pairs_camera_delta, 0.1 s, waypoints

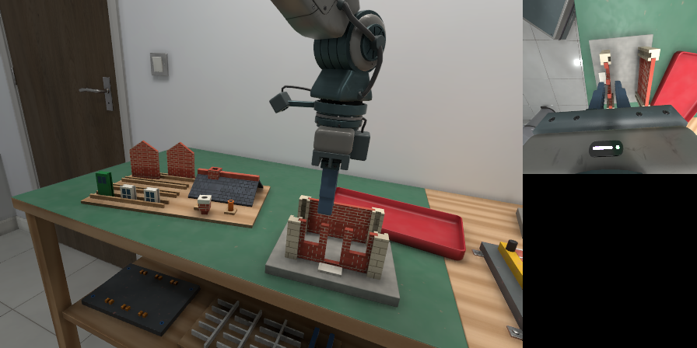R 100 44 438, -5 94 34, 31 -31 90, 18. Camera 305, 5 -94 -33

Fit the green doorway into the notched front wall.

position x=-66 y=-16 z=+29 rotation rx=-0.4 ry=+0.4 rz=-0.3 grip=+19
